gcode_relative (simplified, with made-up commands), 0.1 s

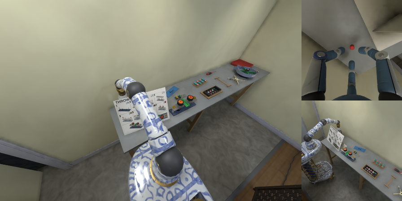R 666 29 63, 0 1 -100, -34 94 1, 40, tips 0 -28 146, 24 14 146, -24 14 146. Base. Camera 10 113 802, 59 -32 -74, -48 -88 0

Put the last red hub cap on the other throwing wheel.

G91 G1 X0.2 Y0.1 Z-2.8 A0.0 B0.0 C0.0 S39.9
